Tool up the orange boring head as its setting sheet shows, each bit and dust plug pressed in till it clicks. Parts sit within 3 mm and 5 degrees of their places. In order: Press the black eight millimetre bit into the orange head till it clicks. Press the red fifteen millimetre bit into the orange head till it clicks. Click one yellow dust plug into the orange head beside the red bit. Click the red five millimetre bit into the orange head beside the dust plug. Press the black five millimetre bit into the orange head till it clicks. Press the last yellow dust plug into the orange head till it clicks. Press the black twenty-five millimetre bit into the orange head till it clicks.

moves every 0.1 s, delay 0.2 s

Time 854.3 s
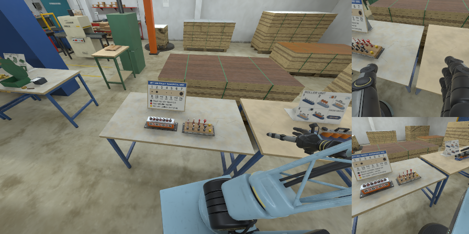C545 R672654362488559580599507510152t500408676i530590678m500590678r470590678e611526277

hold
Ri500503499r500503499
Ri500513494r500513494
Ri500520490r500520490
Ri500528482r500528482
Ri500522485r500522485
Ri500515489r500515489
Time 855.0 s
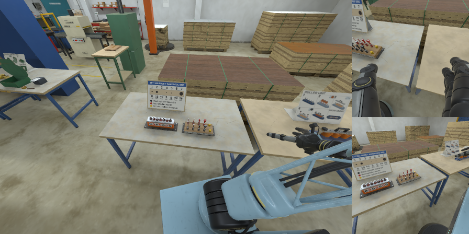C545 R672654362488559580599507510152t500408676i530609669m500590678r470609669e611526277

Ri500508494r500508494
hold
hold
R497501501500499499500t500504500m500497500
R493502503500497499500t500507500m500493500e498499507
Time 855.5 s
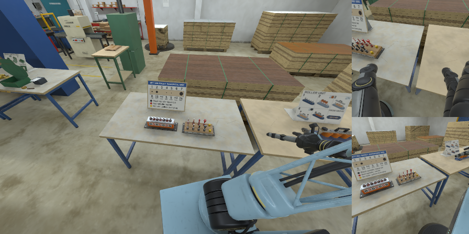C545 R672654362488559580599507510152t500407676i530624658m500590678r470624658e611526277

R485503508499493497500t500510500m500490500e496498515
R476506513498489495500t500511500m500489500e495498516
R467508518498486493500t500510499m500489499e495498513
R462509519498484492500t500508499m500489499e495499512
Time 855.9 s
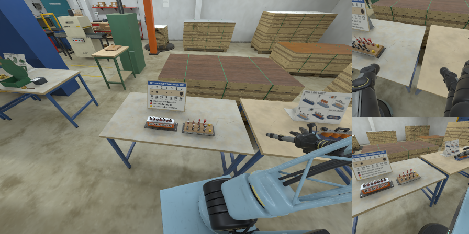C545 R668655364485560579599504516143t500416676i530624658m500581679r470624658e610525281

R460509520498482492500t500506499m500490499
R460510521498482492500t500506500m500490500
R459510521498482492500t500507500m500489500
R460510520498482492500t500508500m500488500
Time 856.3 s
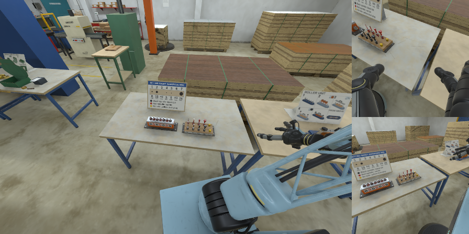C545 R652659372474564572592494539120t500425676i530624658m500568678r470624658e608525286

R459509521497482492500t500509500m500488500
R460509521497482492500t500509500m500488500
R459509521498482491500t500509500m500488500
R459510521498482492500t500509500m500488500
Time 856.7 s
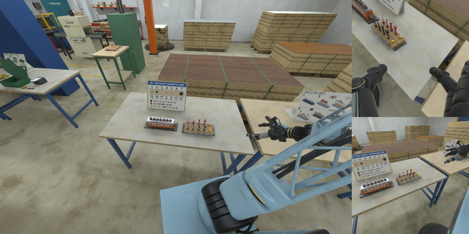C545 R634664381464570561576485563095t500435676i530624658m500553678r470624658e605524292

R459510521498482492500t500509500m500488500
R460510521498482492500t500509500m500488500
R459509521498482491500t500509500m500488500
R458509521497482491500t500510500m500488500
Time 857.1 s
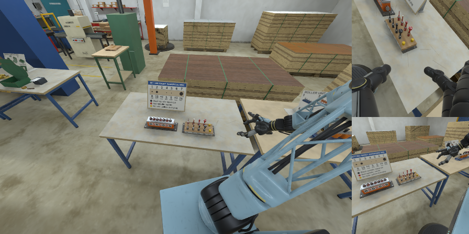C545 R617668390458576549555479580072t500444676i530624658m500539678r470624658e602524300

R458509521497482492500t500511500m500490500
R459510521498482492500t500512500m500496500
R460510521498483492500t500512500m500497500
R459509521498483491500t500512500
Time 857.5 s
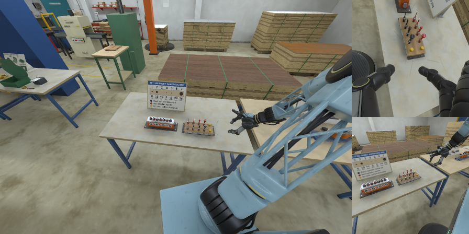C545 R602672397456582537534477591051t500454676i530624658m500528678r470624658e597525309

R458509521498482491500t500512500
R458510521498482491500t500503499i500501499m500495499r500501499
R458510521498482492500t500511497i500498501m500482494r500498501
R458510521498482492500t500502500i500501499m500500501r500501499
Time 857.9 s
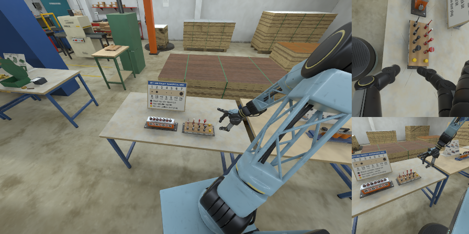C545 R586676405459588524507477597036t500467676i530624658m500526678r470624658e590526320

R458509520498482491500t500504501
R459509521498483491500t500503500i500504496m500502501r500504496
R458510521498483491500t500502501i500505496m500505501r500505496
R458511521498482491500t500501500
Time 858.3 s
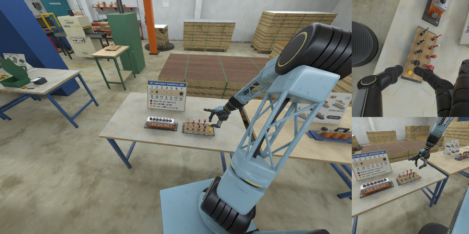C545 R569680413465593511480481596029t500471676i530621660m500523678r470621660e580529332

R458510520499482491500i500503497r500503497
R457510520499482492500i500504497r500503497
R463516518499484493500r500503497
R470526515499487494500i500503497r500505496
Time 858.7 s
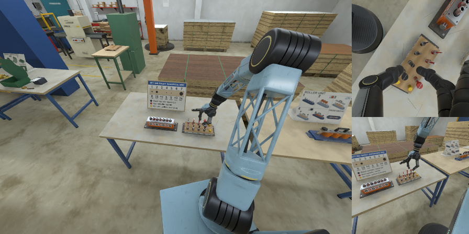C545 R550685423476597500451488587030t500472676i530622660m500525678r470621660e569533344

R481530510499492496500i500501499
R491525504r500503497
R498515500
R500506499501500499500
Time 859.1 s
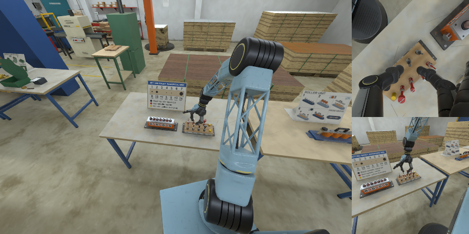C545 R542695427482598495440493580030t500472676i530625657m500526678r470625656e562540354

hold
hold
hold
hold
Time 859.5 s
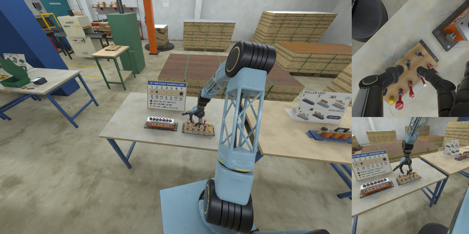C545 R542697427483598496440493580030t500472676i530625657m500526678r470625656e562541355

hold
R501504500
R503510500
R503520500
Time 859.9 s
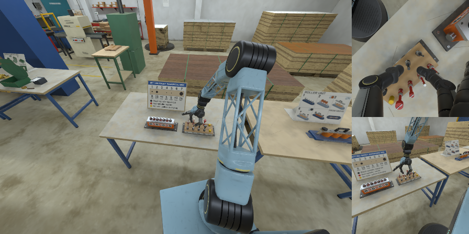C545 R542697427483598496440493580030t500472676i530625657m500526678r470625656e562541356

R502527500t500502500m500498500
R501531500t500505500m500495500
R500531500
R500524499t500505500m500495500
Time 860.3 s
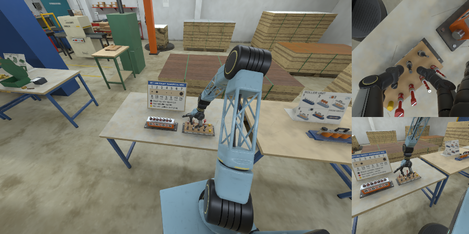C545 R543709427483598496440493580025t500475676i530625657m500523678r470625656e563547361

R500516499t500505500m500495500
Rt500505500m500495500
R500502500t500505500m500495500
Rt500503499m500493498r500499501
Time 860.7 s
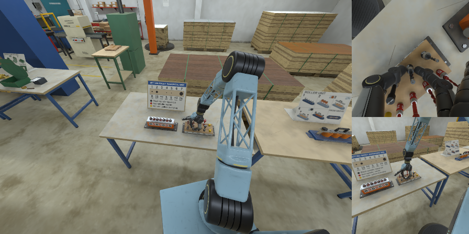C545 R542714427483598496440493580017t500479676i530625657m500519679r470625656e564551365

Rt500512495i500494505m500480491r500494505
Rt500521490i500493506m500467483r500493506
Rt500523488i500493506m500464480r500493506
Rt500524489i500492506m500464481r500492506
Ri500492506r500492506
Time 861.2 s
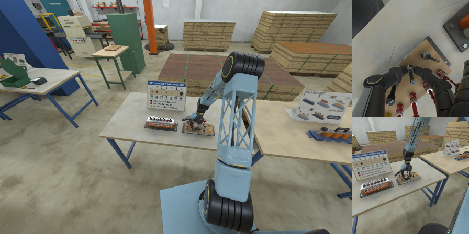C545 R542715427483598496440493580012t500481675i530619662m500517678r470619662e564551365

Rt500522490i500492506r500492506
R500495500i500492505r500492505
R500488500i500492505r500492505
R500474500i500492505r500492505
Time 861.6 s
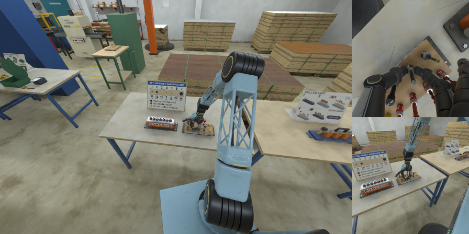C545 R542715427483598496440493580012t500482675i530611668m500517678r470611668e564551365

R499458500i500492504r500492505
R493448501i500494503r500492504
R483446503500501500500r500495502
R469455506499502500500i500496502r500497501
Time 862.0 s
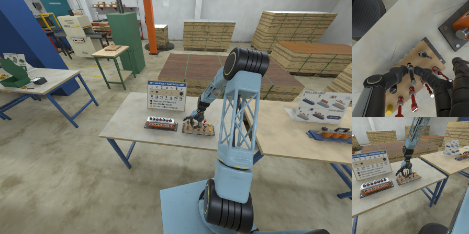C545 R542702427483598496440492580012t500482675i530601674m500517678r470602673e562542356

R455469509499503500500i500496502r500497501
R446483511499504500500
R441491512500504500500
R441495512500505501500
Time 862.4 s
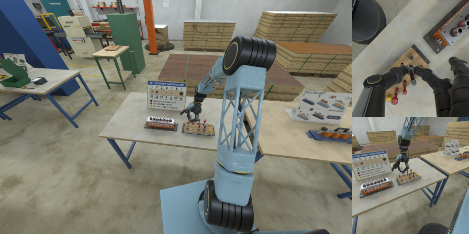C545 R528686430483598497443493582012t500482675i530597676m500517678r470597675e552536352

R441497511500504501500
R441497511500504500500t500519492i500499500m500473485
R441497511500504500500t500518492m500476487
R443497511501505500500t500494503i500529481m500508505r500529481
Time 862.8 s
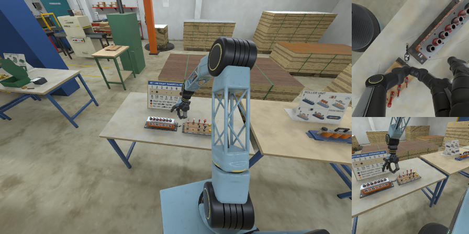C545 R504684435482598497448493585000t500488673i530596676m500505673r470595676e540539355

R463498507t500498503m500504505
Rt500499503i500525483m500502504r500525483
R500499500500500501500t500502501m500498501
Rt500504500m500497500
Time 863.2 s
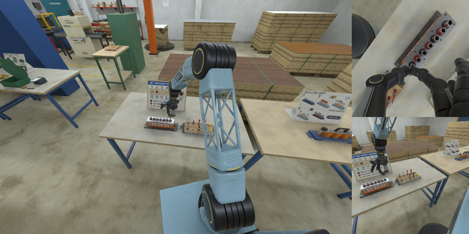C545 R486683438483599499452493588001t500486675i530622659m500510678r470622659e531541356

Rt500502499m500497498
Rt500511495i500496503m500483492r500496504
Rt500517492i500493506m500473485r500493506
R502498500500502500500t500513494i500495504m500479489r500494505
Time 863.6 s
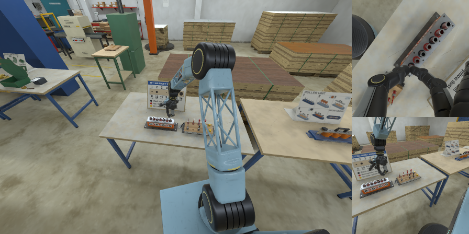C545 R486683438482598499452493588000t500488676i530624657m500508678r470625657e531541357

R503497501500504499500t500499498i500501500m500498497r500499500
R506496501499510498500t500487500i500505496m500515500r500505496
R510498501499515497500t500484500i500506495m500519501r500506495
R514500502499522496500t500486501
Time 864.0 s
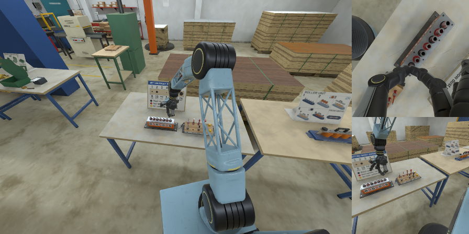C545 R487682439483598499456493589000t500488675i530620661m500507677r470619661e530541356

R516500502498526496500
R515500502498529495500r500502498
R514500502498529494500m500501500
R513500501498529494500
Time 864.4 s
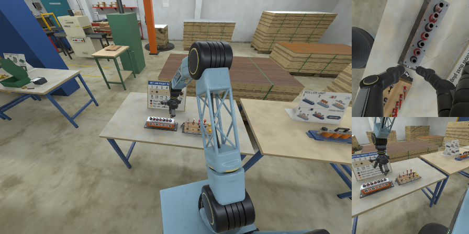C545 R492682439488599501486497599028t500473675i530624658m500524678r470623659e525539353

R512499502499529495500t500501500
R512500502499529495500m500499500
R512500502498529494500
R511501502498529494500
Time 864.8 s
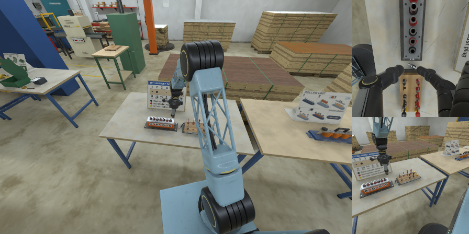C545 R498682440495600503528499596029t500473675i530624658m500525678r470623659e517539351

R511501502498529494500
R511502502498529495500
R511503502498529495500
R510504502498529494500
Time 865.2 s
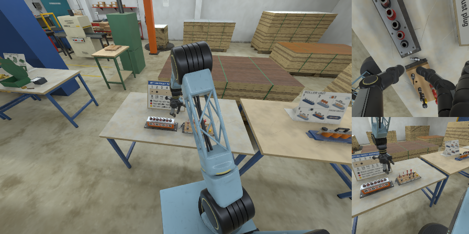C545 R503682441503600500564498577027t500474675i530624658m500524678r470623659e509542351

R509504502498529494500
R509505502498529494500
R510506503498529495500
R509508502498529495500
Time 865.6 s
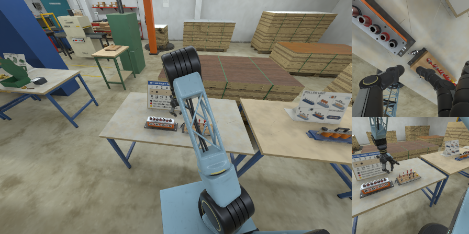C545 R508684442510599493592494539027t500474675i530624658m500524678r470623659e502547353

R509509502498529495500
R507510501498529494500
R506511501498529495500
R505512502498529495500
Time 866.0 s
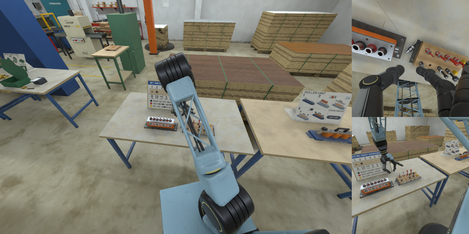C545 R511687442512598487599488504027t500474675i530624658m500524678r470623659e497554357

R505514502498529495500
R503515501498528495500
R502516500498528495500
R502516501498527495500
